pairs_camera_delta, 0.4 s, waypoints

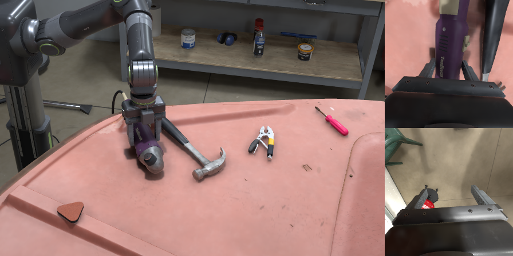R -1021 227 1602, -4 79 61, 99 12 -10, 110. L -135 29 1553, -4 82 58, 94 -17 30, 64. Camera 2316, 3 -79 -61

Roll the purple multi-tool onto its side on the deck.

R: position x=-1 y=+1 z=+0 rotation rx=-0.1 ry=+0.0 rz=-0.1 | L: position x=+7 y=+1 z=+2 rotation rx=-5.4 ry=-9.0 rz=+11.2 grip=-10
